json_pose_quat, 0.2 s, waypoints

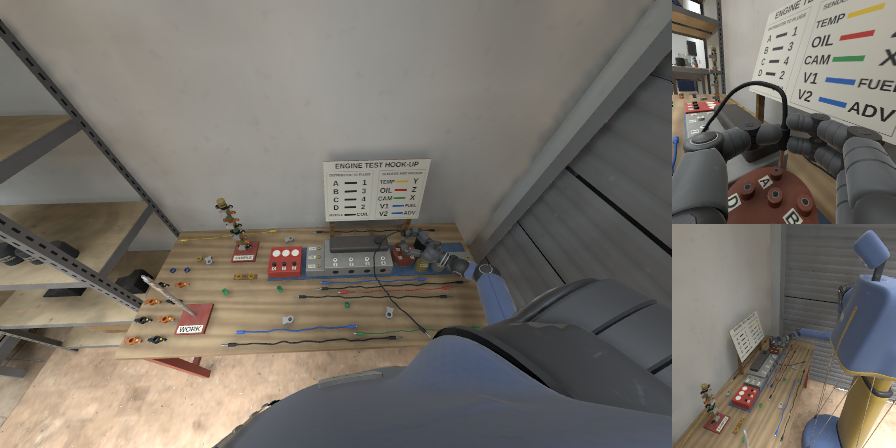R 629 -532 171, 84 54 1, 54 -84 4, 4, tips 0 -14 157, 15 12 159, -15 14 160. Base. Camera 127 -34 988, 62 -21 -75, -33 -94 0
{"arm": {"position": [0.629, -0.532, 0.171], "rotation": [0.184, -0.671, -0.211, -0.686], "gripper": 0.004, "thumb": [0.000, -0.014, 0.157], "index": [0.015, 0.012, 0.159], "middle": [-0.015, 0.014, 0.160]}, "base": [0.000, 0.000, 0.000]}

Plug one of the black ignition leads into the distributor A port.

{"arm": {"position": [0.635, -0.528, 0.167], "rotation": [0.182, -0.675, -0.210, -0.683], "gripper": 0.000, "thumb": [0.000, -0.001, 0.148], "index": [0.015, 0.000, 0.152], "middle": [-0.015, 0.001, 0.152]}, "base": [0.000, 0.000, 0.001]}
